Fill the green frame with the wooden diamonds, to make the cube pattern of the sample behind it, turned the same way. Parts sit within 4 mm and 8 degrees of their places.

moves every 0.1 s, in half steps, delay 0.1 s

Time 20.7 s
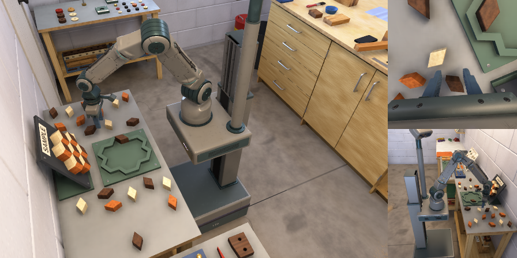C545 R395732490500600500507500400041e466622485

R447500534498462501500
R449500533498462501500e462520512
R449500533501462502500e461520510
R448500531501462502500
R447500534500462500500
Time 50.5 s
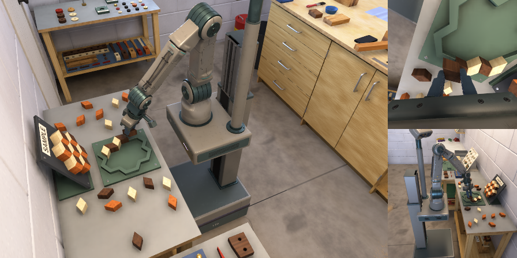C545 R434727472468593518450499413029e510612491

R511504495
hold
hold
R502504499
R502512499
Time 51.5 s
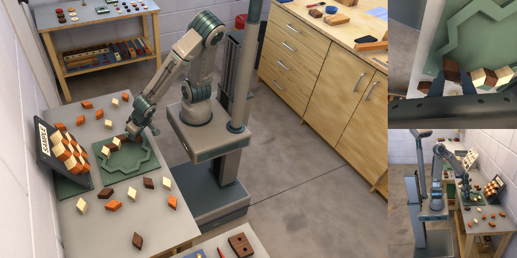C545 R439734471470593520444500417029e511615483

R501512502500502500500
hold
R500500500500502500510
R500500500500500500508
hold
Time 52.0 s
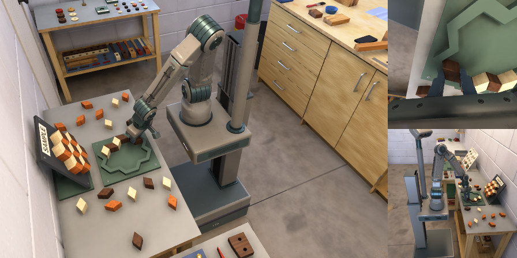C545 R439737471470593520443500418029e510616480

hold
hold
hold
hold
hold
R499484503
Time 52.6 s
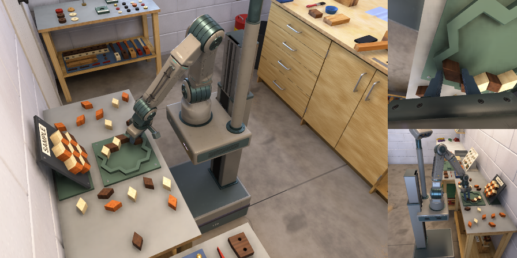C545 R439737471470593520443500418037e510616480

R496468506500498500504
R488470518497488499500
R480484530497478497500
R477496538498468494500
R477498538498462494500
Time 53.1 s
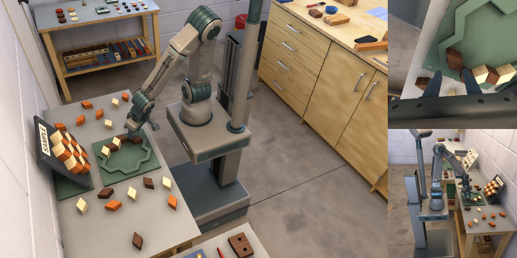C545 R436732475470594515452499412041e509612489

R477500538498460494500
R477500536498460494500
R477500538499460494500
R479500537499458494500
R477500538499458494500
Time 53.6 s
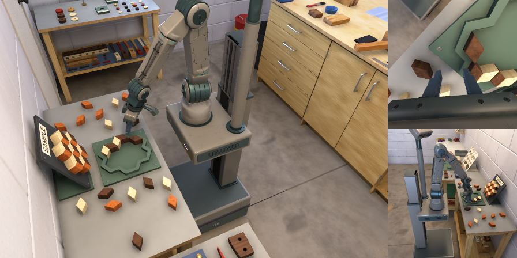C545 R431732484471596505482499402041e499609506

R477500538501460493500
R477500538502460495500
R479500537502458495500
R479500537501458493500
R479502537501458493500
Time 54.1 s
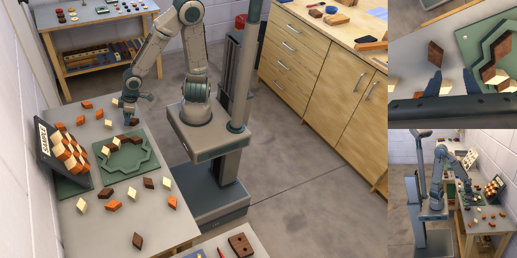C545 R425732494477597495520500402041e495608511

R479502537501458493500
R481500541504458494500
R479500542504458494500
R478500540504458494500
R478500540504458494500
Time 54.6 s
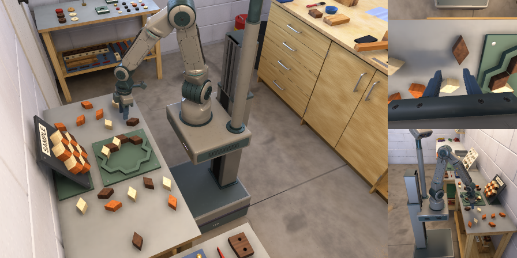C545 R420732504485598490553499415041e489610507

R479500542505458496500
R481500541505458496500
R479500542505458496500
R479500542507458495500
R479500542507458497500e465512489
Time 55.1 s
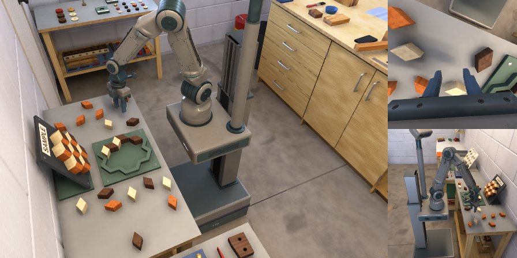C545 R414732515493599490580499440041e480612504

R479500542506460498500e466512491
R479500542506460498500
R477500543507460497500
R477502543508458499500
R477502543506460499500
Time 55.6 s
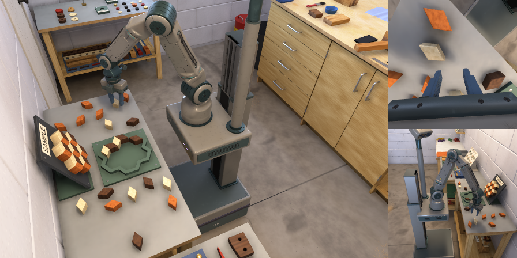C545 R409732525499600495596500472041e471615503

R478504544506460499500
R478510540506464499500
R482516534504470500500
R490512522503482501500
hold
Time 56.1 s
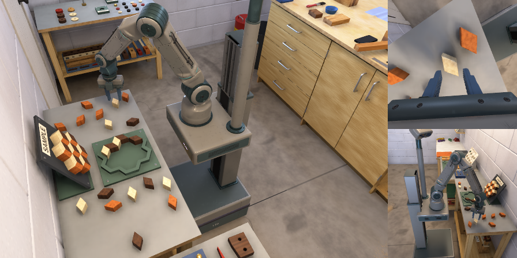C545 R404734534500600499600500501041e463618505

hold
hold
hold
R498516501
R498530501503500501500
R498530501
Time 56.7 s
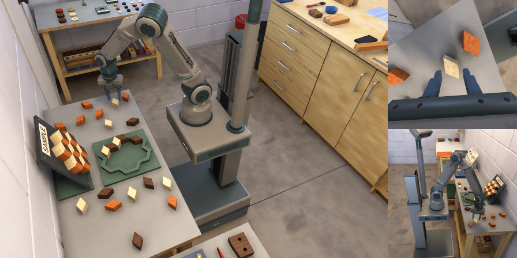C545 R403735535499600499600501504041e462619506

R500516500
R501506502
hold
hold
R500500500500500500480
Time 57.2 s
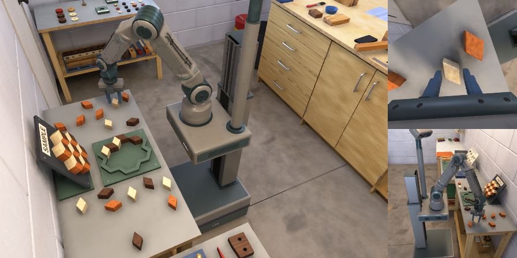C545 R403740536499600500600501504041e459620505

hold
hold
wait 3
R501484497
R503468492
R510450474500502500500e546478491
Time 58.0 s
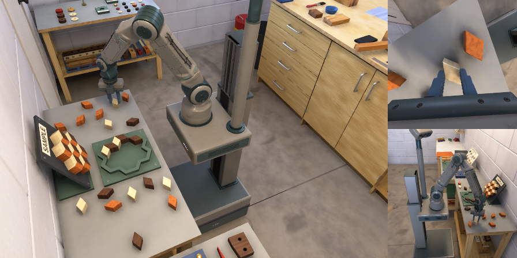C545 R403740536499600501600501504030e460620505

R521444452e562474488
R531452426500504500500
R540466411500504500500
R543482403499506498500
R544490400
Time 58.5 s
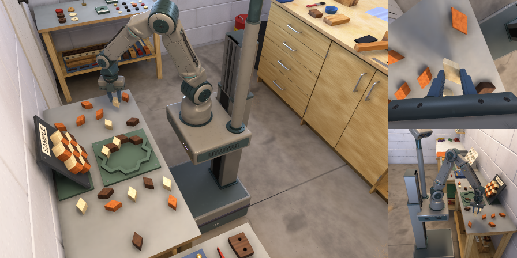C545 R409727522499600501600501501030e475613504

R543496398499504498500
R543498398498504501500
R543500398498506501500
R541500399
R543500398499504498500
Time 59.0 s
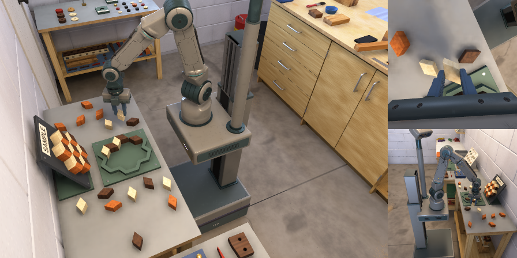C545 R420726497499600500600501497030e487610505

R543500398499504498500
R544500400500504500500
R541502404500504500500e514504472
R533508420498504501500e510506467
R525512441497504499500
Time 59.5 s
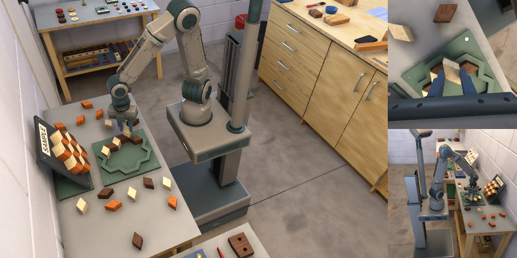C545 R431726471499600500600501494030e491610501

R512508473
R505502491
R500500500500502500500
hold
hold
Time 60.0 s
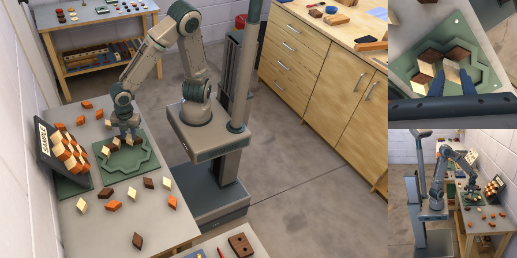C545 R434728463500600499600500492030e492611497

hold
R499502503500498500500
R498508501
R500520500
R500530500
R502536499
